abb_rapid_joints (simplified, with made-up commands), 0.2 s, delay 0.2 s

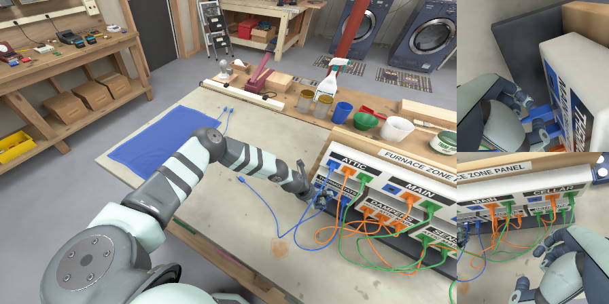R joints 161 23 -28 91 -35 -60 52, 466 -333 348, -20 79 -58, 59 -38 -72, 20, tips 14 17 90, 14 62 91, 5 37 63, -8 34 55. L joints 86 15 60 78 10 1 101, 594 -79 73, 53 -84 -8, 11 -2 99, 3, tips 12 -27 91, 15 -48 93, 5 -38 52, -9 -36 47. Torso joints 827. Base. Head 33 48. Camera 122 42 679, 56 37 -74, 55 -84 0
T_ROB_R: MoveAbsJ [160.6,23.3,-28.4,91.2,-34.8,-59.7,51.6], v10, fine, tool0;
T_ROB_R: g_MoveTo 20.0;
T_ROB_R: Set_thumb [13.6,16.9,90.3];
T_ROB_R: Set_index [13.9,62.1,91.3];
T_ROB_R: Set_middle [5.3,36.9,62.6];
T_ROB_R: Set_ring [-8.2,34.1,55.3];
T_ROB_L: MoveAbsJ [86.5,15.0,59.9,78.2,10.4,0.8,100.5], v10, fine, tool0;
T_ROB_L: g_MoveTo 2.9;
T_ROB_L: Set_thumb [12.4,-27.3,91.0];
T_ROB_L: Set_index [15.1,-48.1,92.8];
T_ROB_L: Set_middle [5.2,-37.5,52.4];
T_ROB_L: Set_ring [-8.7,-36.1,47.0];
Set_torso [827.3];
Set_base [0.0,0.0,0.0];
Set_head [33.1,47.6];

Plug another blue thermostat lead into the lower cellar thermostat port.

T_ROB_R: MoveAbsJ [160.4,23.4,-28.2,91.0,-34.8,-59.8,51.6], v10, fine, tool0;
T_ROB_R: g_MoveTo 20.1;
T_ROB_R: Set_thumb [13.7,16.8,90.3];
T_ROB_R: Set_middle [5.3,36.9,62.7];
T_ROB_L: MoveAbsJ [85.3,14.7,60.3,76.2,9.1,0.0,100.5], v40, fine, tool0;
T_ROB_L: g_MoveTo 0.0;
T_ROB_L: Set_thumb [18.9,-55.3,69.5];
T_ROB_L: Set_index [22.2,-22.1,68.3];
T_ROB_L: Set_middle [5.2,-37.6,52.7];
T_ROB_L: Set_ring [-8.7,-35.6,47.4];
Set_head [32.9,47.6];
